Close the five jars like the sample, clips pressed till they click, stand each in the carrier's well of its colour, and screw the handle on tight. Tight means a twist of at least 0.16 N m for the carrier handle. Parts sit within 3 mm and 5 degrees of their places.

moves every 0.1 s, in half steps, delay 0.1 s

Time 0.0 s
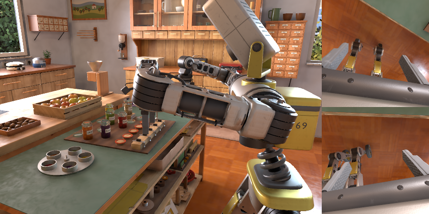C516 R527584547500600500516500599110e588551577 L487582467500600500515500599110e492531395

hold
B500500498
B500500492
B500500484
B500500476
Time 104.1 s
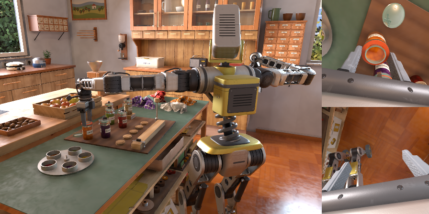C516 R641584632500600500596500528110e695551590 L398614566499600500516500599070e447550513

hold
hold
L498488502
L496470502
L483464510502504502503
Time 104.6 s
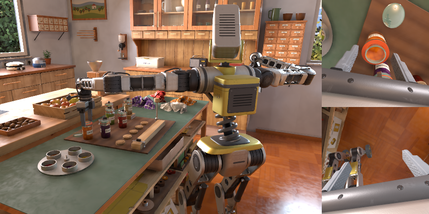C516 R641584632500600500596500528110e695551590 L398613566499600500516500599070e446550514

L462474525501512506500
L449498533501516510500
L445528533501516510500
L449552527501514508500
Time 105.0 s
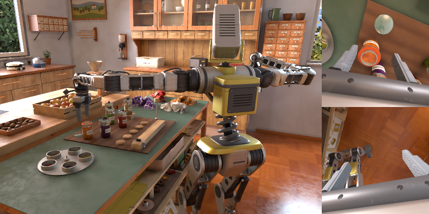C516 R641584632500600500596500528110e695551590 L390608571495600501523500597073e445549520

L460570524501510506500e496512562
L472570518501508506500
L481554510
L490536503502502502500
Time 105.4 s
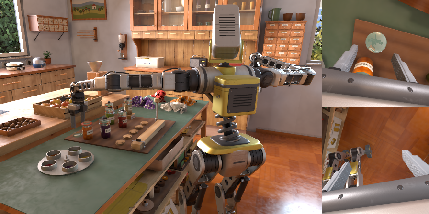C516 R641584632500600500596500528110e695551590 L381622576491600503531500595073e444552534

hold
L500502500
hold
hold
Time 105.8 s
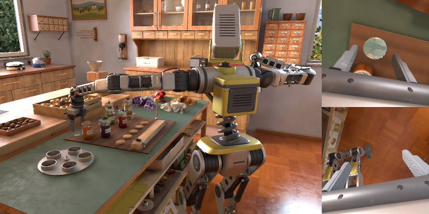C516 R641584632500600500596500528110e695551590 L380626576490599503532500595073e444554537

L500522500
L502542500
L502542502
L500532500
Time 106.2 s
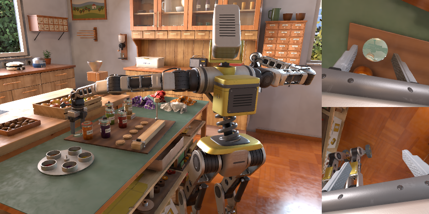C516 R641584632500600500596500528110e695551590 L380631576490599503532500595073e445556538

L500518500
hold
hold
L500498500500502500479
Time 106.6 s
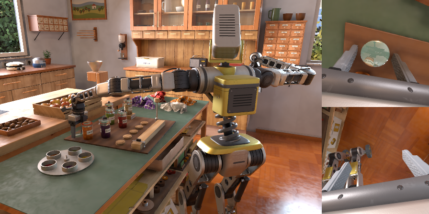C516 R641584632500600500596500528110e695551590 L380635577490599503532500595073e445559540

hold
hold
hold
hold
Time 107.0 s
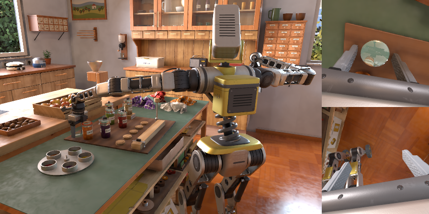C516 R641584632500600500596500528110e695551590 L380635577490599503533500594071e445558540

hold
hold
L500500500500500500494
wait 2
L500474500
L500444498
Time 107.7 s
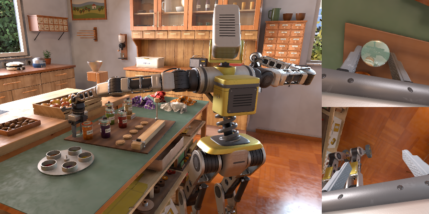C516 R641584632500600500596500528110e695551590 L380635577490599503533500594057e445558540

L504416496
L511402495
L519404488
L532416481
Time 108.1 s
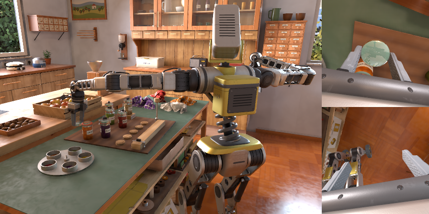C516 R641584632500600500596500528110e695551590 L382616576490599504533500594057e444551532

L553436469
L566458460
L560480463
L544496476
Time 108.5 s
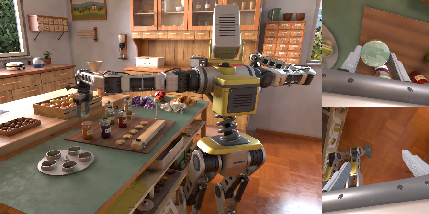C516 R641584632500600500596500528110e695551590 L393603568489599504533500594057e446549514

L523504488
hold
hold
hold
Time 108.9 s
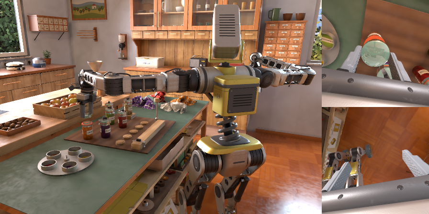C516 R641584632500600500596500528110e695551590 L398603566490599503533500594057e448549508

L500522498500498500500
L500542498
L498540498
L500530500
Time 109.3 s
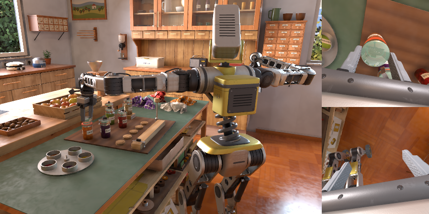C516 R641584632500600500596500528110e695551590 L398609566490599503532500595057e448550508

L500520500
L500512502
L500506500
hold
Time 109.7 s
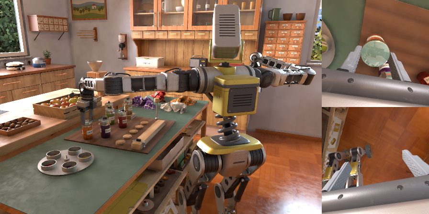C516 R641584632500600500596500528110e695551590 L398613566490599503532500595057e448550508

hold
L500502500500500500514
hold
hold
hold
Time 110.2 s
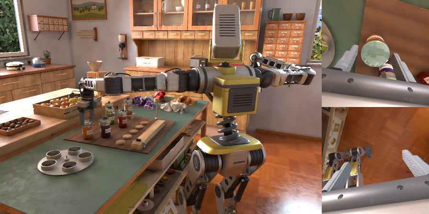C516 R641584632500600500596500528110e695551590 L398613566490599503532500595071e448550508

L502486500
L506464499
L525452490498500496460
L556458479495500487460
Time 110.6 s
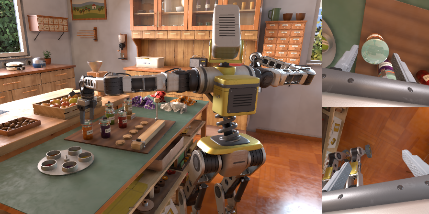C516 R641584632500600500596500528110e695551590 L398609566490599503532500595071e448549507

L585472472494500483460
L599486467494500481490
L606500464494500479500
L608512462492500479500e528506454
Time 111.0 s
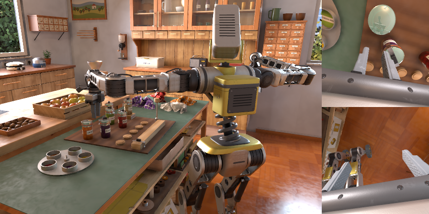C516 R641584632500600500596500528110e695551590 L415603560500600500532500595028e452549499

L608522462492500479500e526508458
L608528466494500479500e528504458
L608532464494500477500e528500460
L606532464494498477500e527498466
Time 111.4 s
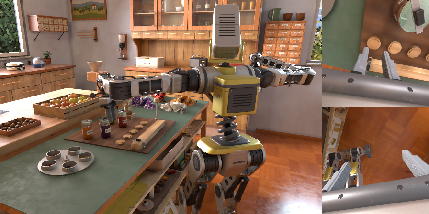C516 R641584632500600500596500528110e695551590 L441608551516598494532500595028e460550486

L604532463492498479500e525496470
L602532465494500479500e524496474
L585530472496500484500e522502478
L560528479495500487500e511500487
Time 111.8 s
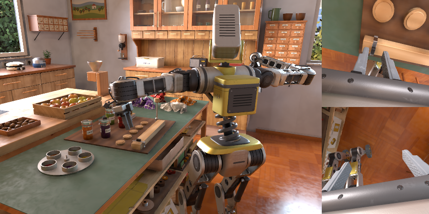C516 R641584632500600500596500528110e695551590 L461614544529595490532500595028e464550481

L535522487497500492500
L514510495
hold
L500500500
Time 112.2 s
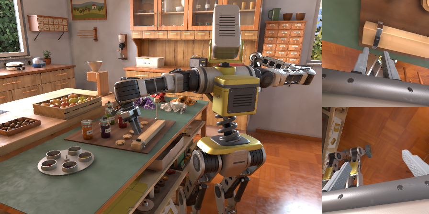C516 R641584632500600500596500528110e695551590 L470618541535593488532501595028e466549480

hold
L500512500
L500532498
L498542498502502500500
L498536500
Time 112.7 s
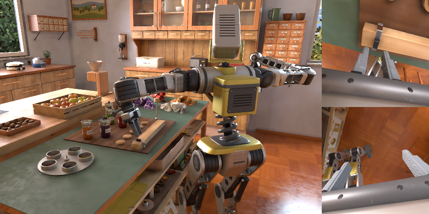C516 R641584632500600500596500528110e695551590 L470622541535593487532501595028e465549480

L500524500
L500510500
L500502500
hold
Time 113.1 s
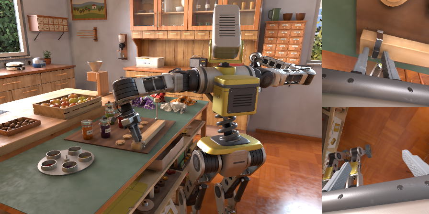C516 R641584632500600500596500528110e695551590 L470627541535593488533500594028e464549482

L500500500500500500472
hold
hold
hold
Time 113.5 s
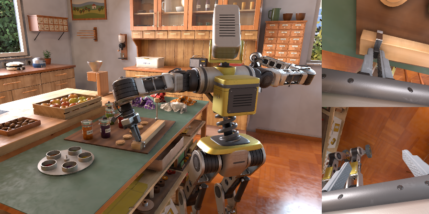C516 R641584632500600500596500528110e695551590 L470627541535593488533500594011e464549482

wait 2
L500474500
L496450502500498500500e513504485
L481444506500492500500e509506491
L462448515500484498500e500508500
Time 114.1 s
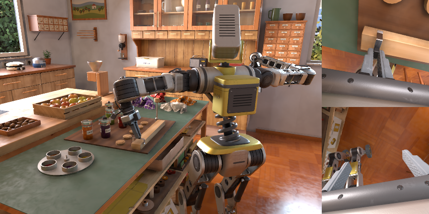C516 R641584632500600500596500528110e695551590 L470622541535593488532500595011e465549480

L442456521498474498500
L427464527500468500500
L421468529500468500500
L419470529500466500500
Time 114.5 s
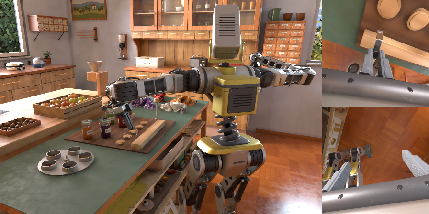C516 R641584632500600500596500528110e695551590 L458612545537593495515500599011e464550482

L419470529500466500500
L419470529500466502500
L419470529500466502500e474504538
L421470529500466500500e474506540
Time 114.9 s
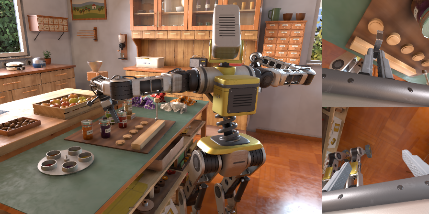C516 R641584632500600500596500528110e695551590 L440605552538593505489500599011e458550489

L419470529500466500500
L419470529500466502500
L419476529500466502500
L419482529500466502500
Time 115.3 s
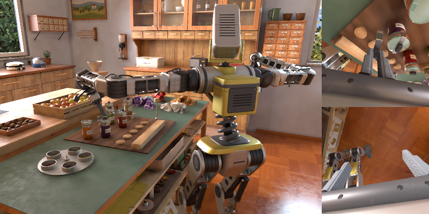C516 R641584632500600500596500528110e695551590 L422598558536592514463500593011e452550498

L419492529500466502500
L421502527500468502500
L438512520500476502500
L457518514498484502500
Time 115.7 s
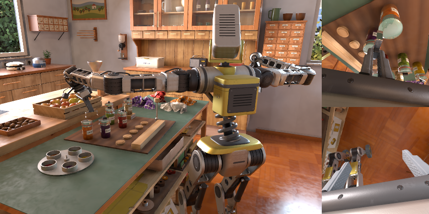C516 R641584632500600500596500528110e695551590 L404595564531592523441500580011e447549512

L477514506498490502500
hold
L500500500
hold
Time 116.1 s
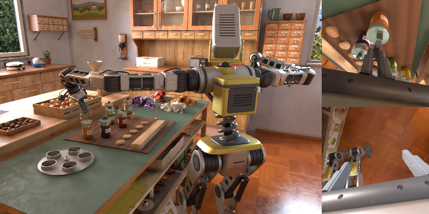C516 R641584632500600500596500528110e695551590 L398598566528593525434500575011e446549517

L500502500
L500514502
L500526502500502500500
L498534500
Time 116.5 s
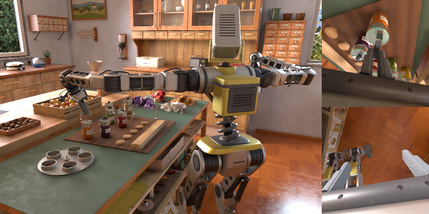C516 R641584632500600500596500528110e695551590 L398600566528593525434500575011e446549517

L498538500
L500534500
L500528500
L500518500
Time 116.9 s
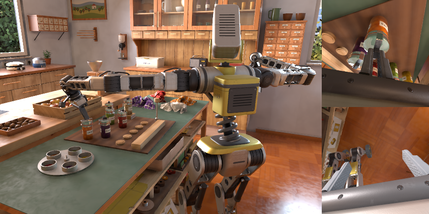C516 R641584632500600500596500528110e695551590 L398608566528593524435500576011e445550518

L502512500
hold
hold
hold
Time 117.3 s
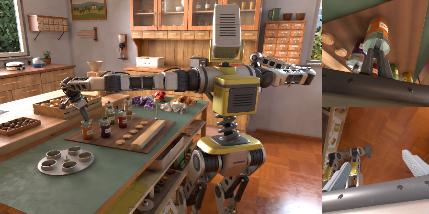C516 R641584632500600500596500528110e695551590 L398609567528593525435500576011e445550519

L498500500
L498494498
L498486498
L500478500
L502484500502500500500
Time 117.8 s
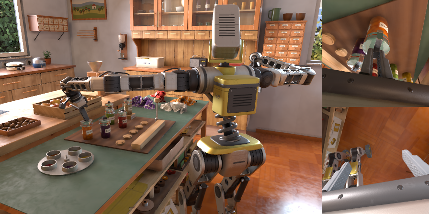C516 R641584632500600500596500528110e695551590 L398608566528593524435500576011e445550518

L500494500
hold
hold
L502506500
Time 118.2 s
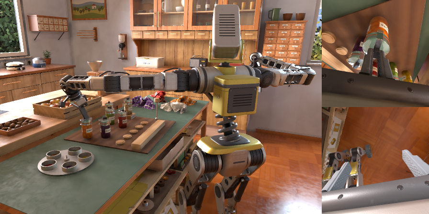C516 R641584632500600500596500528110e695551590 L398606566528593525435500576011e445550518

L502514500
L500514500
L500508500500500500515
hold
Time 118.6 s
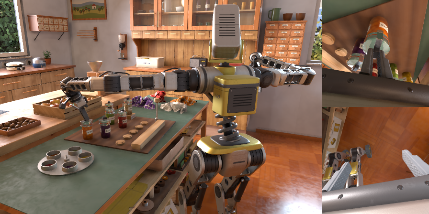C516 R641584632500600500596500528110e695551590 L398609566528593525435500576011e445550518

hold
hold
L500496500
L500478500498500502500
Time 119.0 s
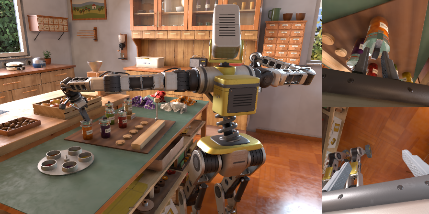C516 R641584632500600500596500528110e695551590 L398609566528593525435500576026e445550518

L500462500495502506540
L500466498489504513540
L500478498484506519537
L498488500482506522500
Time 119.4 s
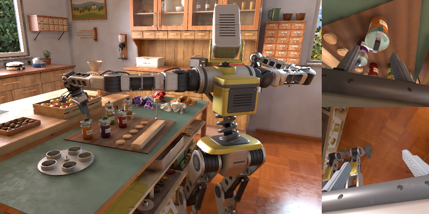C516 R641584632500600500596500528110e695551590 L398603566522596519436500577074e446549516

L498494500482508524500
L498496500482508524500
L498496498482506524500
L498498500482506524500
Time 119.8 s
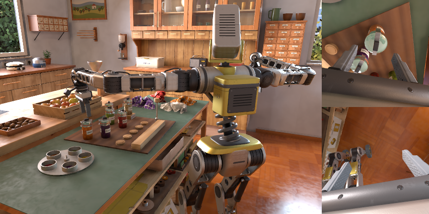C516 R641584632500600500596500528110e695551590 L398601566505600504441500581074e446549513

L498500500484508525500
L498504500484508525500
L498508500486506521500
L500506500491504511500
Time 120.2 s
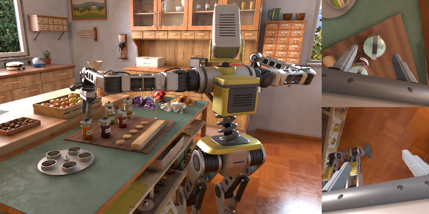C516 R641584632500600500596500528110e695551590 L397601566486599491445499584074e447549512

hold
L500500500500500500500
hold
L500504500
L500522498
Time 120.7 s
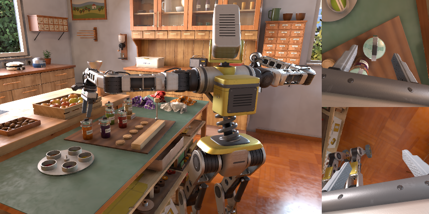C516 R641584632500600500596500528110e695551590 L397602566482598489446500584074e447549512

L498540498500498500500
L498540498
L500532500
L500528500
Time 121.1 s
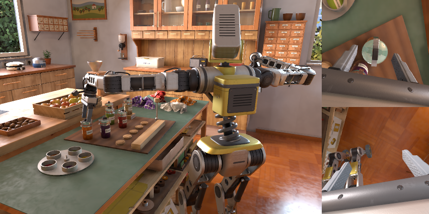C516 R641584632500600500596500528110e695551590 L397609566482598489445500584074e447549512

L500526500
L500524500
L500522500
L500514500
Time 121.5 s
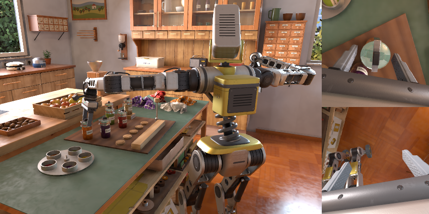C516 R641584632500600500596500528110e695551590 L397615565483598489445500584074e447549513

hold
hold
L500500500500500500472
hold
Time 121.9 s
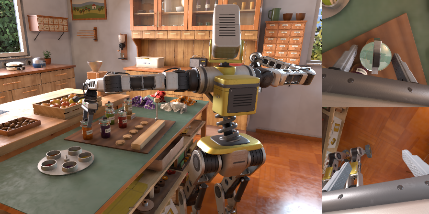C516 R641584632500600500596500528110e695551590 L397616565483598489445500584069e447549513

L500500500
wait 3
L500484500
L500466500
L500448500
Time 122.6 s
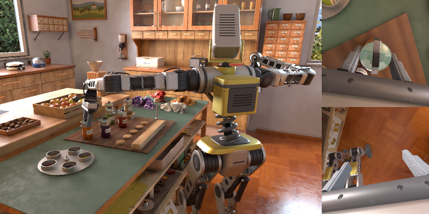C516 R641584632500600500596500528110e695551590 L397615565483598489445500584057e447549513

L500440500
L500458500
hold
hold
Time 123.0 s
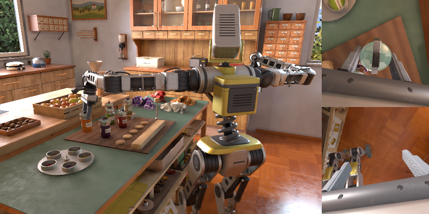C516 R641584632500600500596500528110e695551590 L397605565483598489445500584057e447549512

hold
L502498500
L499498494
L487498469
L475498443500502500500
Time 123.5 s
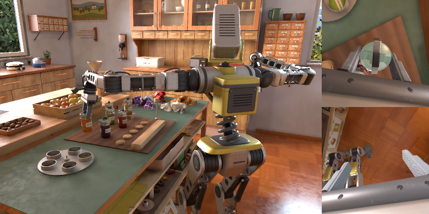C516 R641584632500600500596500528110e695551590 L397605565483598489445500584057e447549512

L465498420
L459498406
L457498402
L457496402500502500500
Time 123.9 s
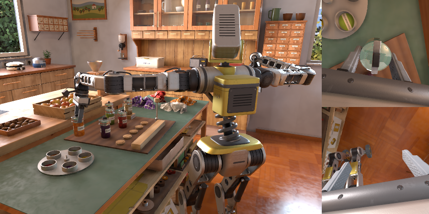C516 R641584632500600500596500528110e695551590 L388605546483598489446500584057e451547502

L457496402
L457498402500502502500e510502479
L459498404e503506488
L462500414e500506498
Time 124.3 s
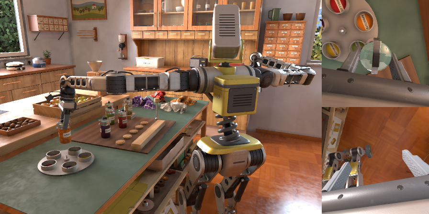C516 R641584632500600500596500528110e695551590 L380605527483598490447499585057e453547498

L472508435498502500500
L482510460
L492504483
hold
